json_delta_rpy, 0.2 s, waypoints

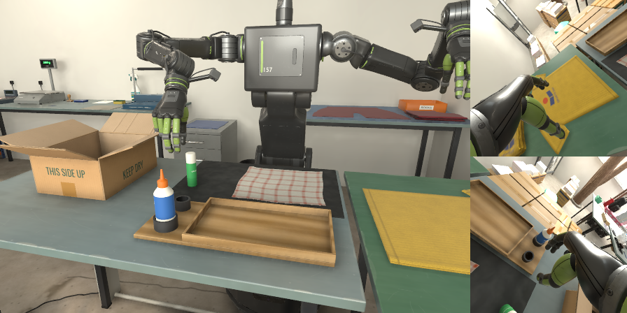R 584 -207 169, 0 1 -100, 99 11 0, 56, tips 15 11 124, 24 82 125, 6 83 125, -10 40 67, -22 39 60. L 371 476 292, 0 0 -100, -100 0 0, 96, tips 15 12 123, 23 -106 124, 6 -106 125, -10 -40 67, -22 -39 60. Base. Camera 1274 119 373, -92 -23 -31, -24 97 -1

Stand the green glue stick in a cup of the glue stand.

{"right": {"position": {"x": -54.0, "y": -9.2, "z": -8.6}, "rotation": {"roll": 0.0, "pitch": 0.6, "yaw": 0.1}, "thumb": {"thumb_x": 0.1, "thumb_y": 0.1, "thumb_z": 0.0}, "index": {"index_x": 0.3, "index_y": 0.4, "index_z": 0.0}, "middle": {"middle_x": 0.0, "middle_y": 0.3, "middle_z": -0.1}, "ring": {"ring_x": 0.0, "ring_y": 0.1, "ring_z": 0.2}, "little": {"little_x": 0.5, "little_y": 0.5, "little_z": -0.3}}, "left": {"position": {"x": 0.0, "y": -0.1, "z": 0.1}, "rotation": {"roll": 0.1, "pitch": -0.1, "yaw": 0.0}, "thumb": {"thumb_x": 0.0, "thumb_y": -0.3, "thumb_z": 0.1}, "index": {"index_x": -0.6, "index_y": -0.1, "index_z": 0.0}, "middle": {"middle_x": -0.4, "middle_y": 0.0, "middle_z": 0.0}, "ring": {"ring_x": 0.0, "ring_y": -0.2, "ring_z": -0.1}, "little": {"little_x": 0.2, "little_y": 0.0, "little_z": 0.0}}, "base": {"forward": 0.0, "left": 0.2, "turn_left": 0.0}}
